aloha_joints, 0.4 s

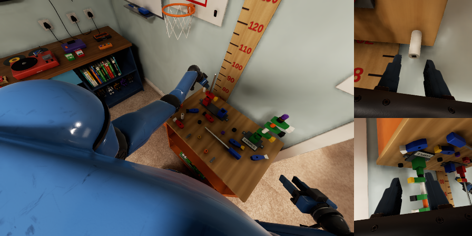R joints 62 -8 141 56 -112 -52, 353 -365 878, 71 29 -64, -38 93 0, 42. L joints 2 51 40 23 -59 -39, 824 172 792, 54 -32 -78, 50 86 0, 40. Torso joints 532. Base. Camera 91 32 1443, 47 25 -85, 47 -88 0
[0.043, 0.898, 0.692, 0.405, -1.038, -0.679, 0.43, 1.080, -0.143, 2.467, 0.971, -1.959, -0.902, 0.45, 0.532, 0.000, 0.000, 0.000]

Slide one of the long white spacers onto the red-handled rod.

[0.041, 0.869, 0.653, 0.432, -0.926, -0.691, 0.43, 1.081, -0.143, 2.467, 0.971, -1.959, -0.902, 0.45, 0.532, 0.000, 0.000, 0.000]
